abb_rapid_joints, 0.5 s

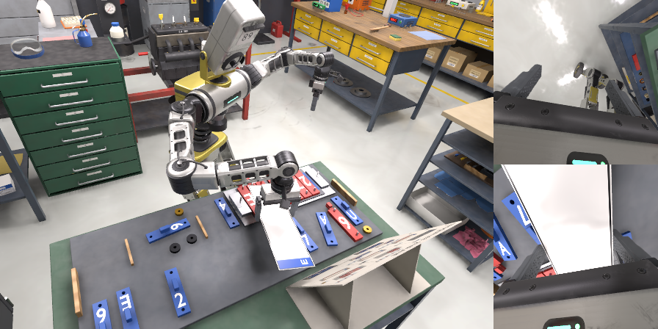R joints 85 51 -77 92 -94 101 84, 479 -277 114, -1 -2 -100, -69 -73 2, 109. L joints 143 89 -123 118 101 -107 44, 319 398 184, 0 0 -100, 24 -97 0, 110. Torso joints 387. Base. Camera 716 -914 860, -38 68 -63, 84 54 7
T_ROB_R: MoveAbsJ [84.7,51.1,-76.7,92.3,-93.7,100.6,83.9], vmax, fine, tool0;
T_ROB_R: g_MoveTo 108.6;
T_ROB_L: MoveAbsJ [143.3,88.7,-122.9,117.5,100.9,-107.4,44.3], vmax, fine, tool0;
T_ROB_L: g_MoveTo 110.0;
Set_torso [387.3];
Set_base [0.0,0.0,0.0];

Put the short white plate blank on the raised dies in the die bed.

T_ROB_R: MoveAbsJ [85.0,46.6,-77.6,103.9,-90.9,99.0,43.2], vmax, fine, tool0;
T_ROB_R: g_MoveTo 101.3;
T_ROB_L: MoveAbsJ [143.3,88.7,-122.9,117.5,100.9,-107.5,44.3], vmax, fine, tool0;
